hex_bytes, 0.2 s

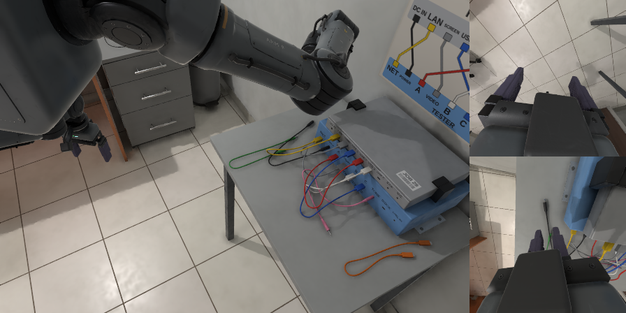R 249 681 802, 13 98 12, 73 -1 -68, 22. L -444 784 660, 0 100 0, 98 0 -19, 94. Base. Camera 1604, 1 77 64, 100 -1 0

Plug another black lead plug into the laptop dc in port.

8287FF8297FD7FF80DC43800800800800800800000800800800
